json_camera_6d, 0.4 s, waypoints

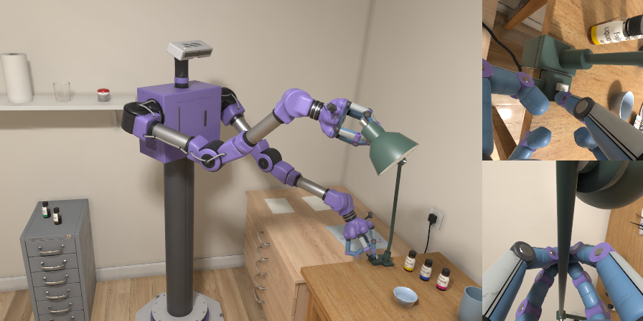R 411 -82 1163, 88 39 -28, -11 74 67, 4, tips 0 -10 176, 10 1 175, 3 14 176, -12 -2 176. L 579 416 1697, 50 86 -7, 83 -50 -26, 13, tips 0 -2 178, 34 0 132, 0 -34 132, -34 0 132. Camera 1761, 5 -93 -37
{"right": {"position": [0.411, -0.082, 1.163], "rotation": [-0.466, 0.555, -0.689, -0.114, 0.735, 0.668], "gripper": 0.004, "thumb": [0.000, -0.010, 0.176], "index": [0.010, 0.001, 0.175], "middle": [0.003, 0.014, 0.176], "ring": [-0.012, -0.002, 0.176]}, "left": {"position": [0.579, 0.416, 1.697], "rotation": [0.257, -0.068, 0.964, 0.826, -0.502, -0.256], "gripper": 0.013, "thumb": [0.000, -0.002, 0.178], "index": [0.034, 0.000, 0.132], "middle": [0.000, -0.034, 0.132], "ring": [-0.034, 0.000, 0.132]}}

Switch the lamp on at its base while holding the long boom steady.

{"right": {"position": [0.407, -0.086, 1.166], "rotation": [-0.466, 0.555, -0.689, -0.101, 0.740, 0.665], "gripper": 0.000, "thumb": [0.002, 0.010, 0.161], "index": [-0.018, -0.006, 0.153], "middle": [-0.006, -0.016, 0.153], "ring": [0.018, 0.007, 0.154]}, "left": {"position": [0.585, 0.413, 1.698], "rotation": [0.257, -0.069, 0.964, 0.825, -0.503, -0.256], "gripper": 0.017, "thumb": [0.000, 0.001, 0.179], "index": [0.034, 0.000, 0.132], "middle": [0.000, -0.034, 0.133], "ring": [-0.034, 0.000, 0.132]}}
